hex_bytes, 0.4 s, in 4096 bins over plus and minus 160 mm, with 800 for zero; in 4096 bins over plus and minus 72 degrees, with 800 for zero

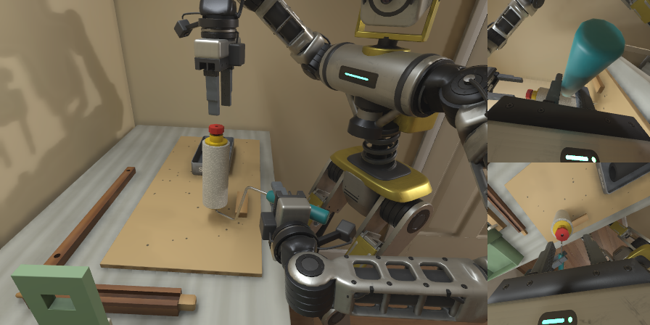R -41 157 525, 1 100 0, 30 -1 95, 55. L 75 308 433, -10 5 99, -3 100 -5, 25. Base. Camera 448, 2 48 88, 100 -4 0

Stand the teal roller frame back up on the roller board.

8C5AD376780080080080B6BE8689986BC73D8CDFF6800800800
